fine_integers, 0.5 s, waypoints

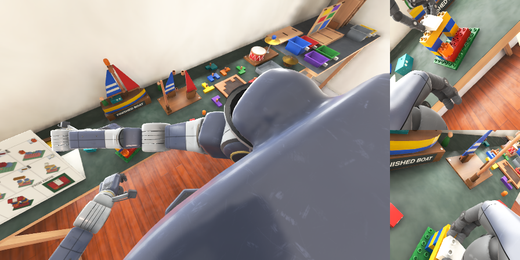R 559 -21 107, 1 -2 -100, 15 -99 2, 25, tips 15 26 124, 23 66 125, 6 66 125, -10 42 56, -22 41 51. L 378 99 45, 0 0 -100, -91 42 0, 42, tips 15 -18 124, 24 -75 125, 6 -76 125, -10 -41 66, -21 -39 60. Base. Camera 78 -47 724, 34 -37 -87, -73 -68 0
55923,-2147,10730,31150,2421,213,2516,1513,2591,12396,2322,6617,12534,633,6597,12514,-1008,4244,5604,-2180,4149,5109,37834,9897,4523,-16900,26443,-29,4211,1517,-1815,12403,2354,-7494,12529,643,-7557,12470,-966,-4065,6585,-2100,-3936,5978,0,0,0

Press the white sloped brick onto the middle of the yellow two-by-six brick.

55779,-2249,9135,31161,2422,131,987,1930,6394,10732,2097,4658,11818,502,4637,11673,-1059,4202,5652,-2144,4148,5113,37881,9897,4443,-16935,26440,-17,4243,1534,-1823,12405,2336,-7522,12527,645,-7608,12473,-968,-4064,6560,-2167,-3947,5939,-13,1,-1
